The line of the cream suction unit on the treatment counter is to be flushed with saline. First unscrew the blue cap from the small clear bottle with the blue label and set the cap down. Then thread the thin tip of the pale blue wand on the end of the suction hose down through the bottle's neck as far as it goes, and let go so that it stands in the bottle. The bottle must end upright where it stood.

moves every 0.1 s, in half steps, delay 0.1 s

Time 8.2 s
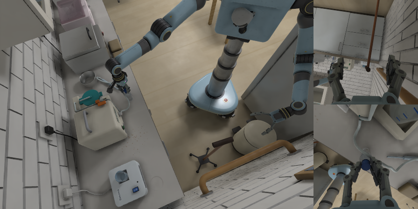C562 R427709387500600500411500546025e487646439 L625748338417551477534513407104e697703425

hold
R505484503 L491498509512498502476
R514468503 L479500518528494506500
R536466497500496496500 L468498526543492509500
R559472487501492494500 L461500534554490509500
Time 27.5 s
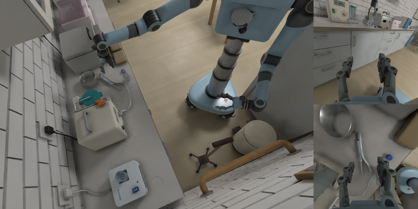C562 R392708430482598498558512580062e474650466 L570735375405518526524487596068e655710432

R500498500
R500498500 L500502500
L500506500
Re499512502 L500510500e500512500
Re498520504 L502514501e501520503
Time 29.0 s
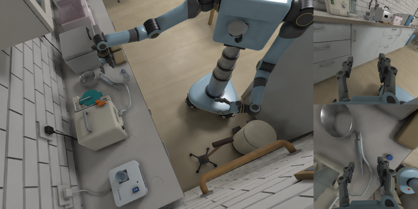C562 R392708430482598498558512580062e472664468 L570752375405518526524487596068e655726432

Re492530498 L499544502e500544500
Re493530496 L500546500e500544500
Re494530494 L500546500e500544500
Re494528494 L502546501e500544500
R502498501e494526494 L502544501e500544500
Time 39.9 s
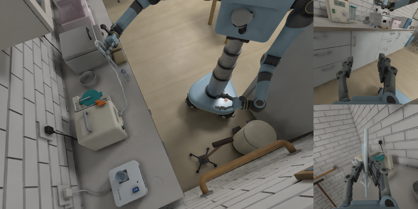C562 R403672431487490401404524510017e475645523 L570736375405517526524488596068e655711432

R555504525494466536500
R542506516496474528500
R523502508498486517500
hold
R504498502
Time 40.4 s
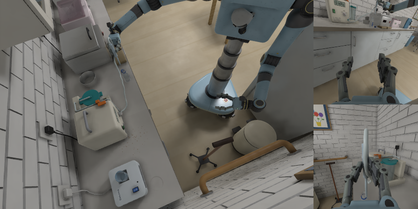C562 R414673436512487402401500488017e476653520 L570736375405517526524488596068e655711432

hold
hold
R508502489499500502500
R517510477501500503500
R520514472500500504500
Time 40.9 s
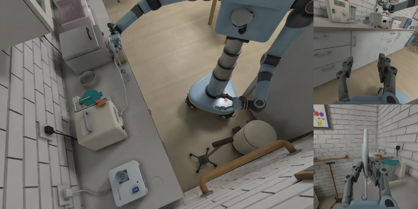C562 R415674434512486402401500488017e476653520 L570736375405517526524488596068e655711432

R517516473
R511518479
R507520488501500503500
R502520496
R502522501
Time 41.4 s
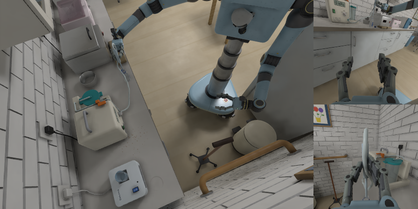C562 R418679429513487402401497488017e478658519 L570736375405517526524488596068e655711432

R502514501
hold
hold
hold
R499516502497504496500
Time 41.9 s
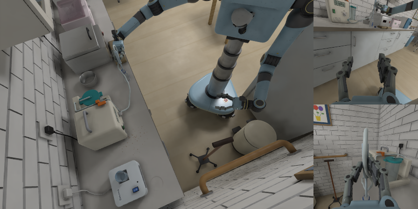C562 R419681428513487402401497487017e478661517 L570736375405517526524488596068e655711432

R499534502494508494500
R499546502492512493500
R498548504492514493500
R499550506491516491500
R496546507491518488500
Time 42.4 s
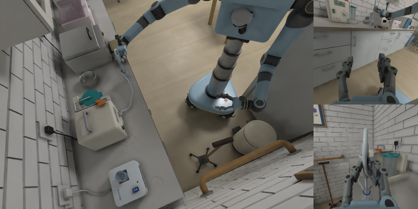C562 R418691429503481402400502497017e482668516 L570736375405517526524488596068e655711432

R497538505491516491500
R498528504494512494500
R499516502497506496500
hold
hold
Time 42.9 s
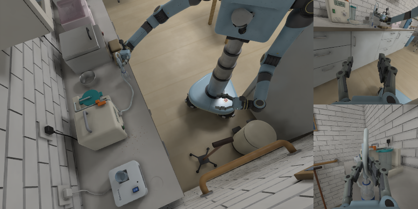C562 R418699430491475403401508507017e486675515 L570736375405517526524488596068e655711432

hold
R502500501
R502504501
R500508500
R500498500
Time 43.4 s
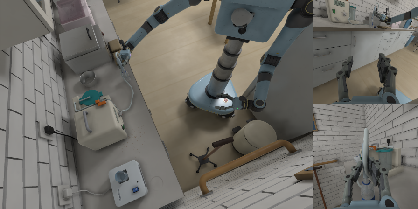C562 R418699430491475404401508507017e486675515 L570735375405517526524488596068e655711432

hold
hold
hold
hold
hold
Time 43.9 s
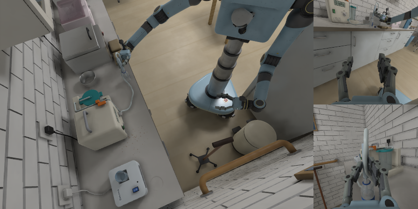C562 R418699430491476403401508507017e486675515 L570736375405517526524488596068e655711432

R500500500500500500510
R500500500498500499508
hold
R500500500500500500500
hold
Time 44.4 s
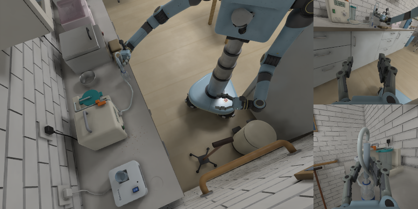C562 R418699430491475404401509507026e486676514 L570736375405517526524488596068e655711432

hold
R502498501
hold
hold
hold
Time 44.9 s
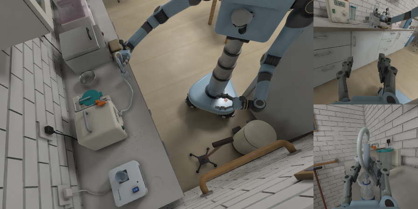C562 R418699430491475404401509507026e486675515 L570736375405517526524488596068e655711432

R500500500500500500506
hold
hold
hold
R500498500500500500507
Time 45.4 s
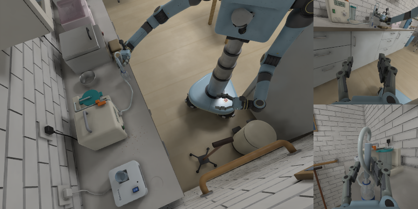C562 R418699430491475404401509507032e486675515 L570736375405517526524488596068e655711432

hold
hold
hold
R502500501500500500508
hold
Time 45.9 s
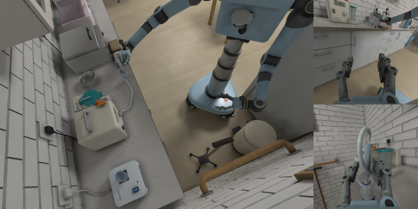C562 R418699430491475404401509507041e486675515 L570736375405517526524488596068e655711432

hold
R500498500
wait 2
R501510498506504501537
R500524496513506500500
R501536494522510498500
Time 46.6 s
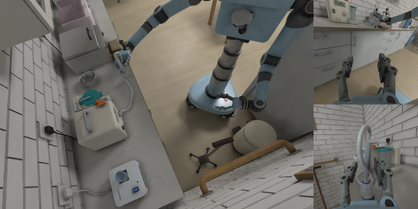C562 R418701430490478403401508509050e486675516 L570736375405517526524488596068e655711432

R502546492527514496500
R503552490530516498500
R502552492530514498500
R502552492530514498500
R502554492530516498500
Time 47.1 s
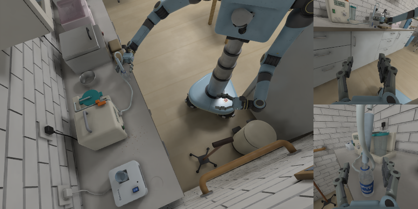C562 R418714428478503403403506523084e487672523 L570736375405517526524488596068e655711432

R501552494530516498500
R501548494530514498500
R502540496526510498500
R502528496517508498500
R501514498
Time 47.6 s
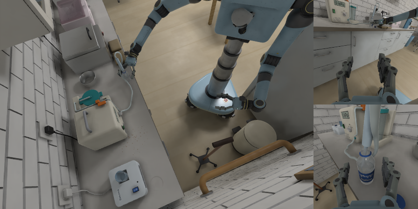C562 R418726426466527410406500535084e488671526 L570736375405517526524488596068e655711432

hold
R500498500502500501500
hold
hold
R500500504500500500478
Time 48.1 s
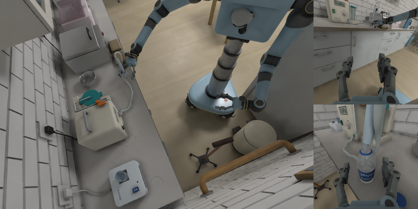C562 R418727426465529411407500536084e488671526 L570736375405517526524488596068e655711432

R499500506500500500460
R500500504499500497460
R499500502499500497464
R500500500500500500500
hold
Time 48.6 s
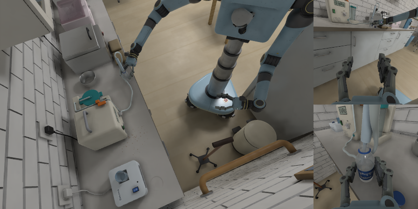C562 R418727427465529411407501536042e488671526 L570736375405517526524488596068e655711432

hold
R500498500
R501494498
R498488495
R491484486500498500500
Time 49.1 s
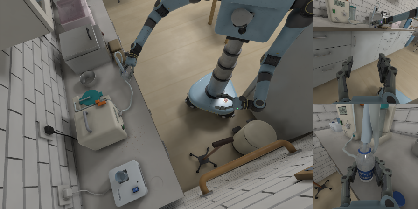C562 R418727426465529411407500536042e488671526 L570736375405517526524488596068e655711432

R486484476500496500500
R474488463500494500500
R467492455500494500500
R468498451500494500500
R474500452502494501500
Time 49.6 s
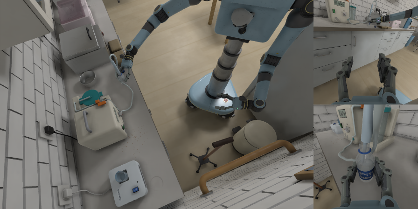C562 R412724418470529409405501532042e487675517 L569736375405517526524488596068e655711432

R482502449502494501500
R487502448500494500500
R495502445500494500500
R503500445500494500500
R512500445500494500500
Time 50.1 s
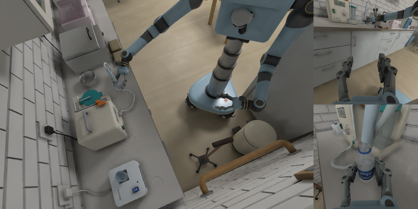C562 R409725403476529407403500525042e486680497 L569736375405517526524488596068e655711432

R518500446500492500500
R525500450500492500500
R531502455500494500500
R539502466500494500500
R546500475500494500500
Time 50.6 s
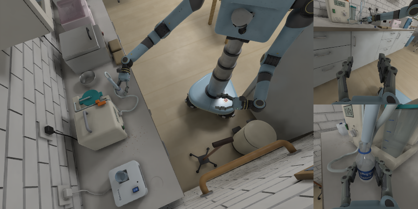C562 R415725389482529406402500519042e487682485 L569736375405517526524488596068e655711432

R543502484500494500500
R535502489500494500500
R525502495
R517498498
R510498499
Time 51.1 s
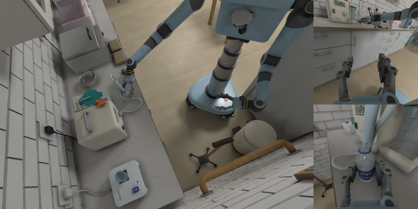C562 R424726386486530406401500515042e490685489 L570736375405517526524488596068e655711432

R503498499
hold
hold
hold
hold
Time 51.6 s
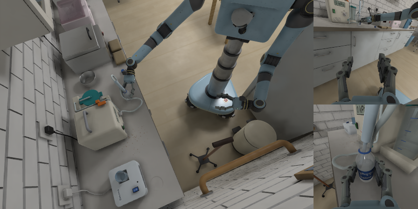C562 R424726386486530406401500515042e491686489 L570736375405517526524488596068e655711432

R501500498
R504500497
R504502497
R503502499
R503502499
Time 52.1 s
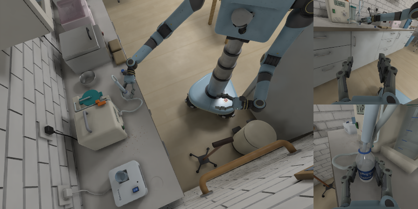C562 R425727385486530406401500515042e491686489 L570736375405517526524488596068e655711432

hold
R502502501
R500498500
hold
hold
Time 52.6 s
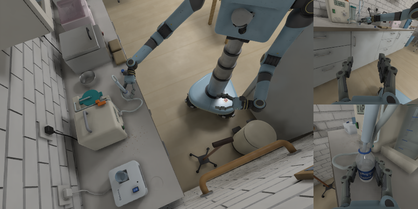C562 R425727385486529406401500515042e491686489 L570736375405517526524488596068e655711432

hold
hold
hold
hold
R500500500499500502510
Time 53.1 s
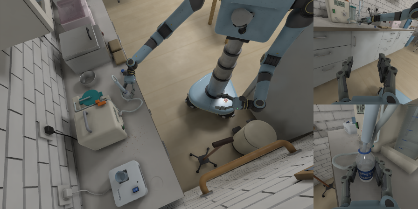C562 R425727385486530406401500515042e491686489 L570736375405517526524488596068e655711432

R500500500499500502506
hold
hold
hold
hold
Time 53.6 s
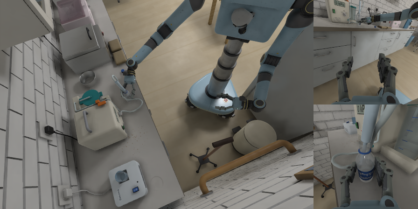C562 R425727385485529405401500515048e491686489 L570736375405517526524488596068e655711432

hold
hold
R503498504
R502498508
R503498511
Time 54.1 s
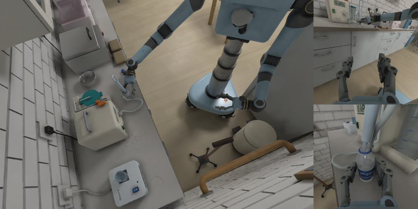C562 R425727386485529405401500515048e491686489 L570736375405517526524488596068e655711432

R503498511
R502498508
R502498505
R501498503
hold
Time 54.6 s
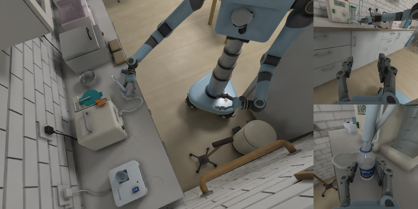C562 R425727388485529405401500515048e491686492 L570736375405517526524488596068e655711432

hold
hold
R498500499
R495500497501500498491
hold
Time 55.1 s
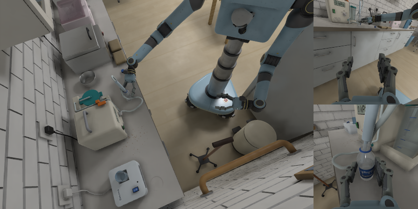C562 R425727388485529405401500515048e491686492 L570736375405517526524488596068e655711432

hold
hold
R502498501500498500500
R501496498500496500496
R499494497500494500500
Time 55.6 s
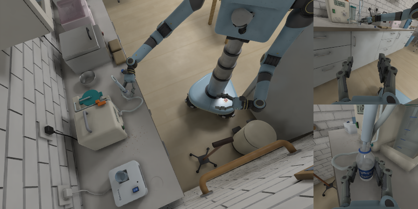C562 R425726388487530405401500514042e491686491 L570736375405517526524488596068e655711432

R500494496500488500500
R501496494500484500500
R502496492500482500500
R500498491499480502500
R499498493499480502500
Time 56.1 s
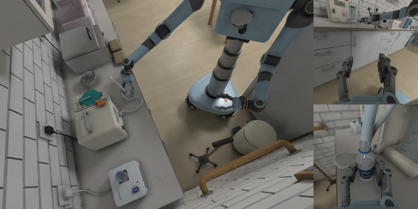C562 R425726386499530405400500501042e488683484 L570736375405517526524488596068e655711432

R499498493500484500500
R499500497501488498500
R505498498500492500500e476426423
R509496496500494500500e484448453
Re495480484
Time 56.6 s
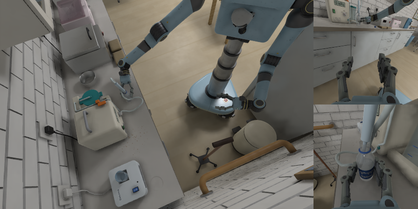C562 R425726384510529405401500489042e483669465 L569736375405517526524488596068e655711432

hold
R499498502
hold
hold
hold
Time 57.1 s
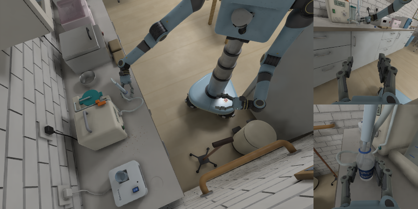C562 R426726384511530405401500488042e482666463 L570736375405517526524488596068e655711432

hold
hold
Re501502503
hold
R502500501e506514510
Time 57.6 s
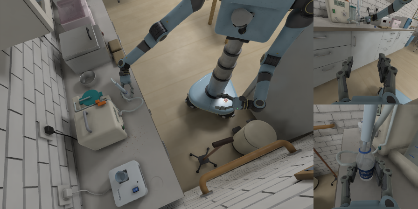C562 R426726384511530405401500488042e482666463 L570736375405517526524488596068e655711432

R502502501e507522517
Re508520515
R504500500498500499500
R503500499
Re505506507
